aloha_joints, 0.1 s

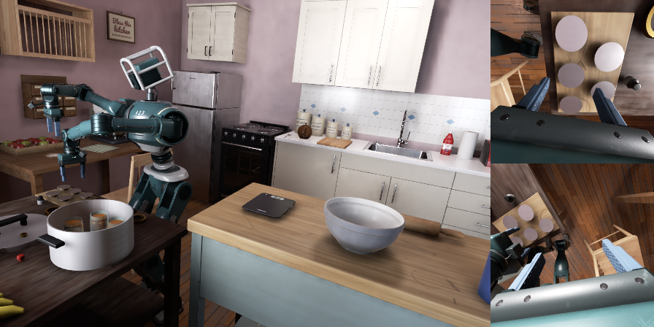R joints 129 63 -115 111 110 -94 45, 398 -299 286, -1 0 -100, 0 -100 0, 100. L joints 95 -5 -109 84 -83 72 0, 386 -103 96, 0 0 -100, 100 4 0, 76. Torso joints 402. Base. Camera 906 1476 633, -72 -64 -27, -68 73 8
[1.655, -0.094, -1.896, 1.472, -1.446, 1.252, 0.006, 0.69, 2.246, 1.103, -2.000, 1.946, 1.915, -1.648, 0.790, 0.91, 0.402, 0.000, 0.000, 0.000]

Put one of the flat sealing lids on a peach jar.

[1.630, -0.106, -1.915, 1.455, -1.464, 1.234, 0.006, 0.69, 2.246, 1.103, -2.000, 1.945, 1.915, -1.648, 0.790, 0.91, 0.402, 0.000, 0.000, 0.000]
